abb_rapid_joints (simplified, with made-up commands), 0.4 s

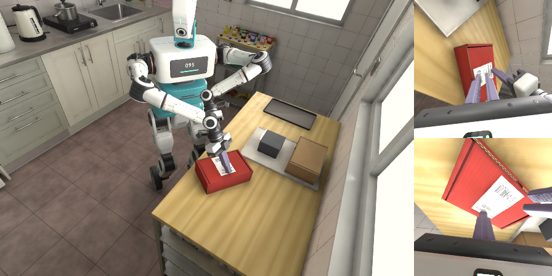R joints 100 12 -115 75 -94 46 40, 633 10 94, 45 24 -86, -48 87 0, 0. L joints 108 11 -121 119 -138 78 33, 512 30 125, 78 -1 -62, 62 -1 78, 14. Torso joints 335. Base. Camera 1180 -423 932, -64 35 -69, 41 91 8
T_ROB_R: MoveAbsJ [100.4,11.7,-114.5,75.2,-94.2,46.5,40.5], v10, fine, tool0;
T_ROB_R: g_MoveTo 0.0;
T_ROB_L: MoveAbsJ [108.3,11.3,-121.4,119.5,-138.1,78.3,32.5], v10, fine, tool0;
T_ROB_L: g_MoveTo 14.0;
Set_torso [334.6];
Set_base [0.0,0.0,0.0];

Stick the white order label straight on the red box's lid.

T_ROB_R: MoveAbsJ [103.9,13.2,-115.8,81.4,-94.4,46.9,44.8], v80, fine, tool0;
T_ROB_L: MoveAbsJ [118.0,29.7,-121.6,120.7,-116.5,64.0,8.5], v300, fine, tool0;
